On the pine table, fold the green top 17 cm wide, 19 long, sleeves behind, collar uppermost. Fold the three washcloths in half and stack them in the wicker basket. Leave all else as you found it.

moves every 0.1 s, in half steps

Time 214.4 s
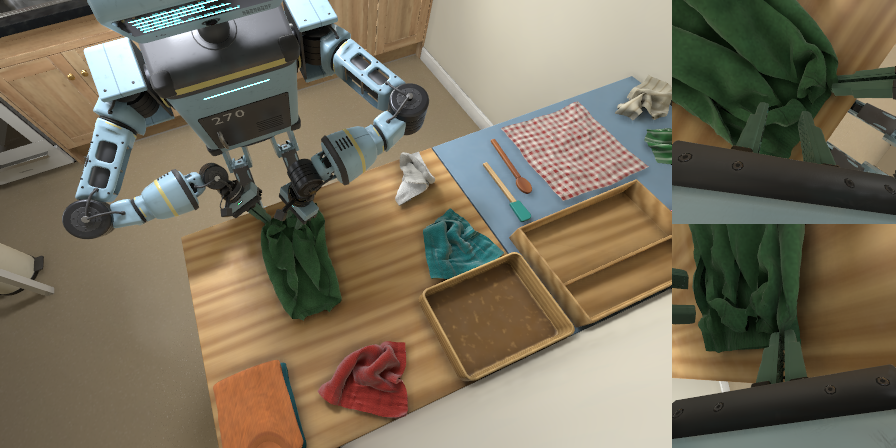C562 R434720370555580477418547468004e339662343 L455707361470595497438484577036e537643404

L458514496490536503500
L458512496490536503504
L460514497490536503500
L463512496490534503500
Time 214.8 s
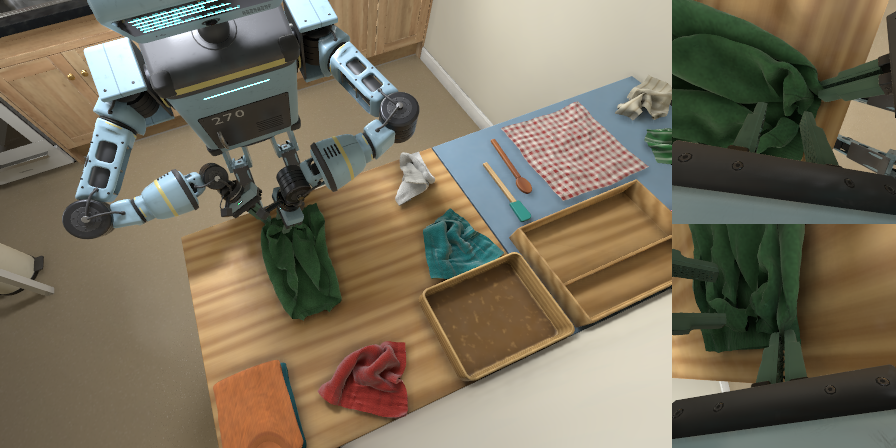C562 R434720370555580477418547468004e339662343 L447710361468595498458488590040e531644399

L475508497495522502500
hold
L500500500
hold
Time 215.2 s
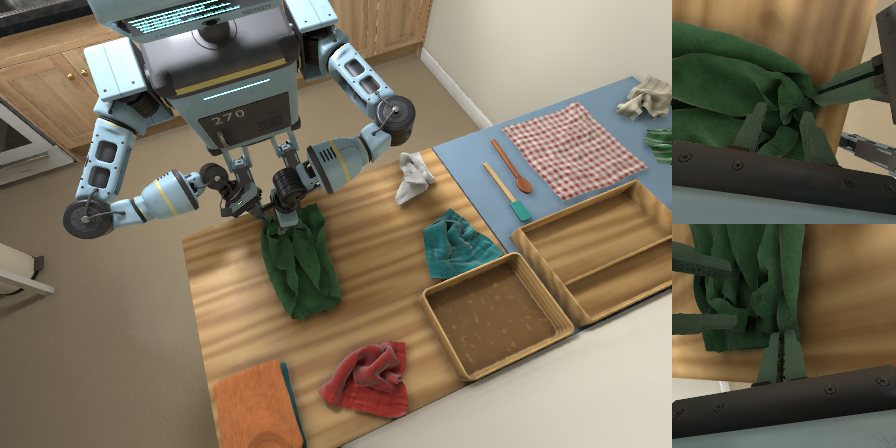C562 R434720370555580477418547468004e339662343 L444711360467595499467490594040e529646397

L499502502498498499505
L498510506498498495500
L496518509497498490506
L496522511498498488500
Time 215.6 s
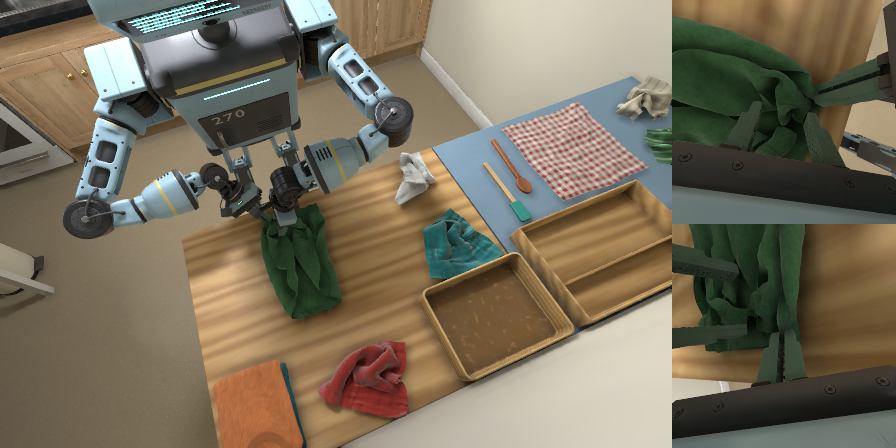C562 R434720370555580477418547468004e339662343 L443713361471596497466492594050e527646397

L496522511497498490500
L497524507499500493500
L497526503e491506494
L498526499
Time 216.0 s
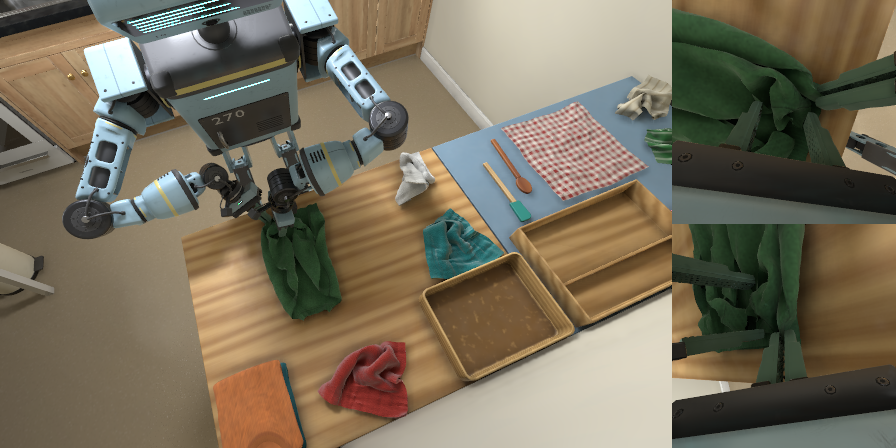C562 R434720370555580477418547468004e339663343 L442719363476597496465495594050e525647395

L499524497
L500514500
L499506502
hold
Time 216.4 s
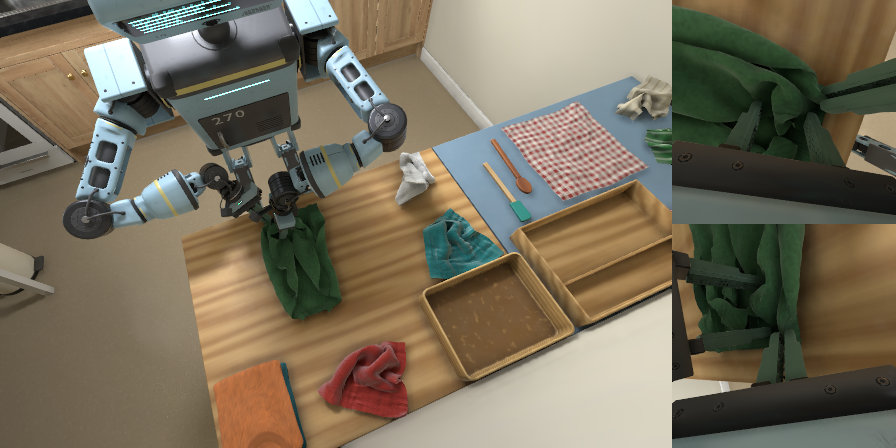C562 R434720370555580477418547468004e339663342 L442721363476597496465495594050e524649395

L500502500500500500490
L500500500500500500490
L500500500500500500490
hold
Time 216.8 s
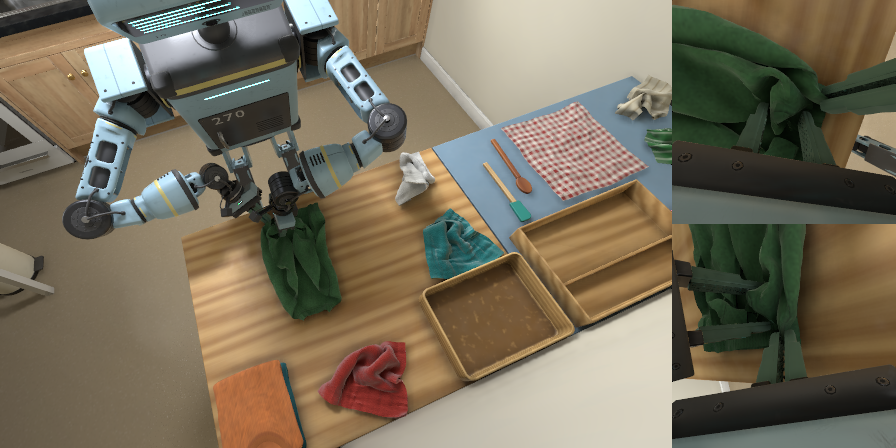C562 R434720370555580477418547468004e339663342 L442721363476597496465495594036e524649395

hold
hold
L500500500500500500490
hold
L500500500500500500497
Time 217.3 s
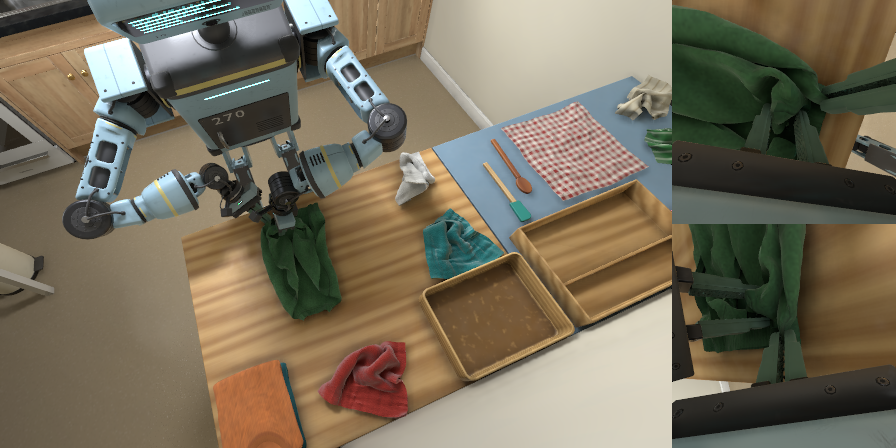C562 R434720370555580477418547468004e339663342 L442721363476597496465495594026e524649395

hold
L500500500500500500490
hold
L500500500500500500497
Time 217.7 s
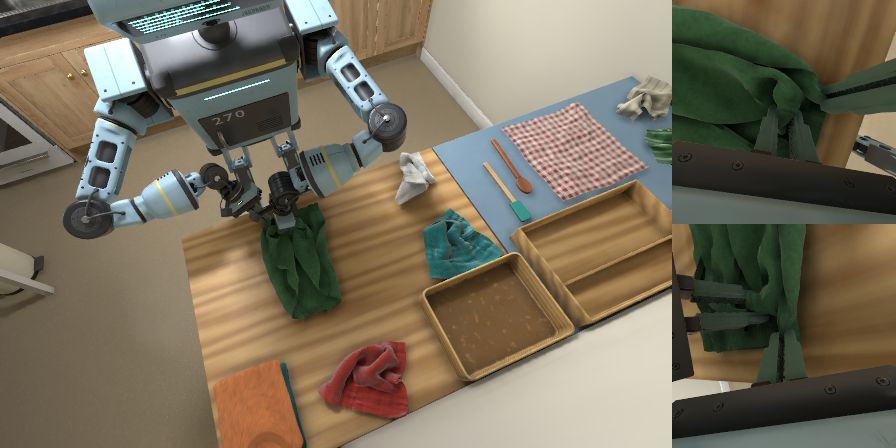C562 R434720370555580477418547468004e339663342 L442721363476597496465495594013e524649395

hold
L500500500500500500495
L500500500500500500495
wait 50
L500498500
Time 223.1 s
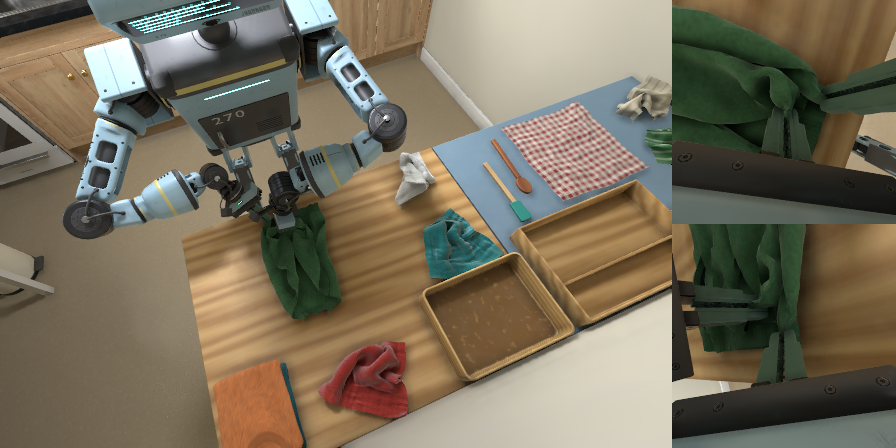C562 R434720370555580477418547468004e339663342 L442721363476597496465495594004e524649395

L506484496
L513468490
L516460487
L516460487
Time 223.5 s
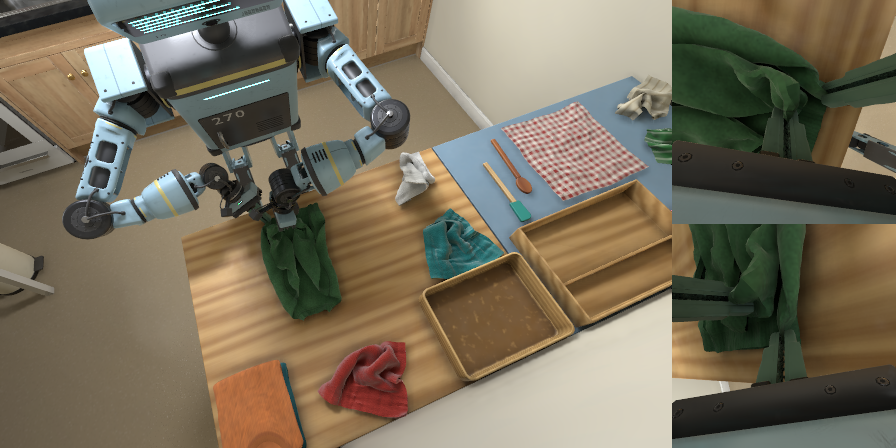C562 R434720370555580477418547468004e339663342 L444715361476597496465495594004e526646396

L513460488
L513462488
L509476493
hold
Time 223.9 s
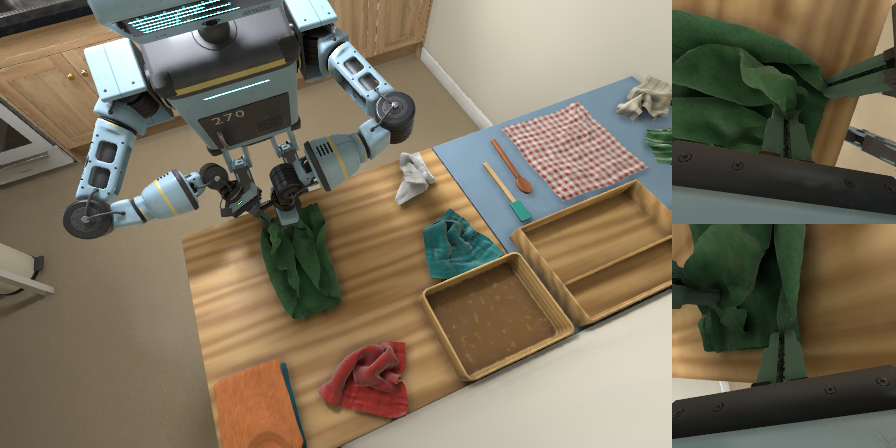C562 R434720370555580477418547468004e339663342 L447708359476597496465495594004e528642396

hold
hold
L519482490501500498500e509482506
L538466481500498496500e518468509
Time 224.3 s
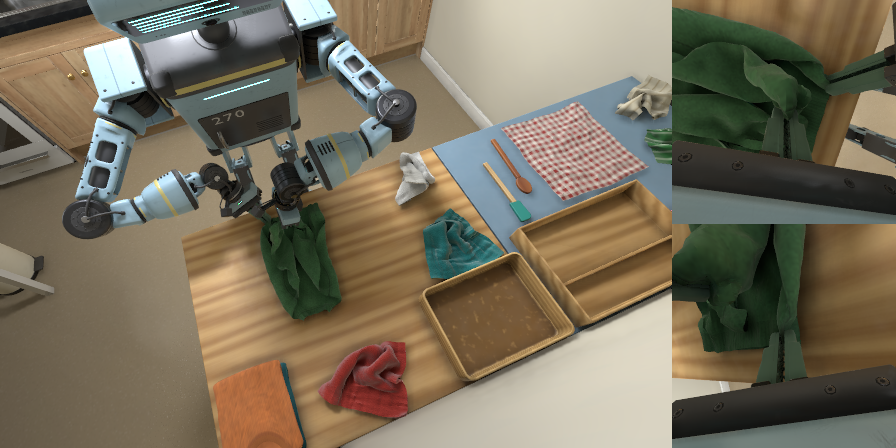C562 R434720370555580477418547468004e339662343 L450705358477597496465496594004e529641397

L548458476498498495500
L547462478500500496500
L546458475498500495500
L547460478499500493500
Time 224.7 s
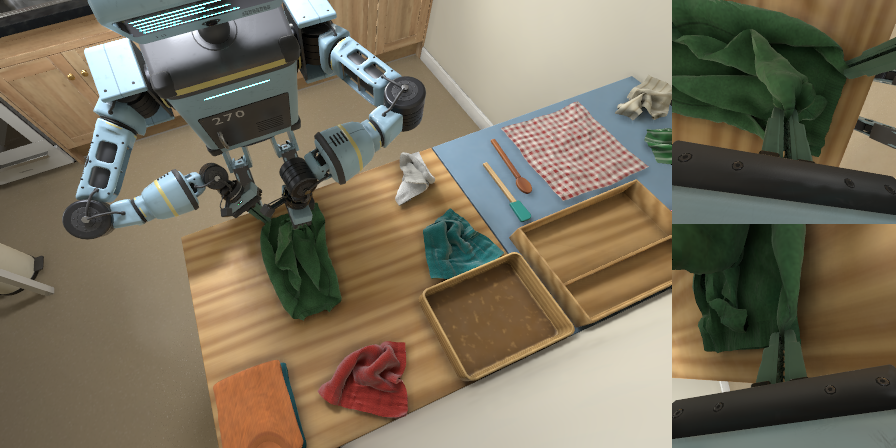C562 R434720370555580477418547468004e339663342 L460697353481598494464498593004e533634399

L545460479499500493500
L547462478498498495500
L556480484500498496500
L563498488498500495500e525492525
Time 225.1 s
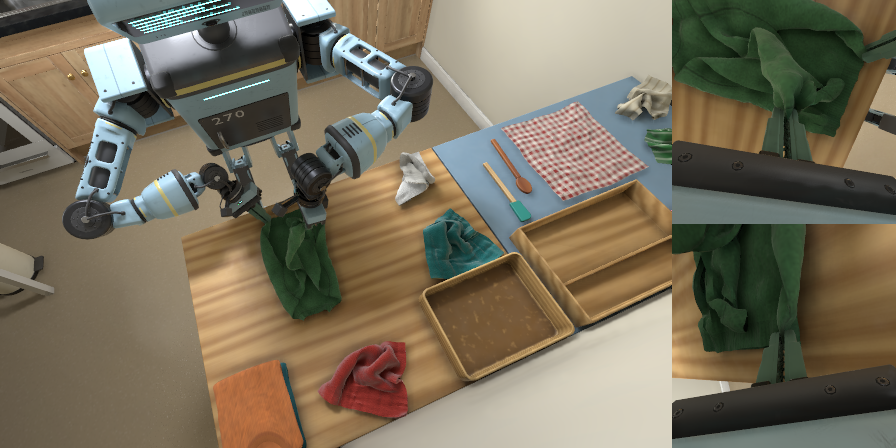C562 R434720370555580477418547468004e339663342 L469691349484598493464501593004e537630403

L566510490498500495500e528496528
L566508490496498494500e526498527
L566510492498498495500e526502527
L565510494498500495500e525502529
